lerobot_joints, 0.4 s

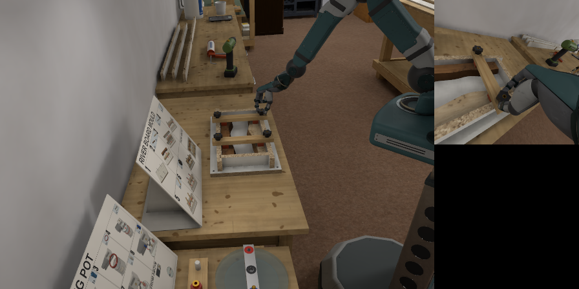R joints -11 36 115 -11 25, 608 139 64, 4 27 -96, 99 -15 0, 13, tips 9 27 124, 17 65 126, 6 45 63. Torso joints 714. Base. Camera -183 1160 732, 61 -58 -54, -72 -69 -7
{"j1.pos": -11.4, "j2.pos": 35.6, "j3.pos": 115.4, "j4.pos": -11.1, "j5.pos": 25.3, "grip.pos": 13, "thumb_x.pos": 9.4, "thumb_y.pos": 27.4, "thumb_z.pos": 123.8, "index_x.pos": 16.8, "index_y.pos": 65.0, "index_z.pos": 125.8, "middle_x.pos": 6.0, "middle_y.pos": 45.1, "middle_z.pos": 63.1, "t1.pos": 713.8, "forward.pos": 0.0, "left.pos": 0.0, "turn_left.pos": 0.0}

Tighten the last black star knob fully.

{"j1.pos": -11.1, "j2.pos": 35.6, "j3.pos": 115.4, "j4.pos": -11.0, "j5.pos": 25.6, "grip.pos": 19, "thumb_x.pos": 9.3, "thumb_y.pos": 22.4, "thumb_z.pos": 123.9, "index_x.pos": 16.9, "index_y.pos": 69.5, "index_z.pos": 126.1, "middle_x.pos": 6.0, "middle_y.pos": 44.6, "middle_z.pos": 63.4, "t1.pos": 713.8, "forward.pos": 0.0, "left.pos": 0.0, "turn_left.pos": 0.0}
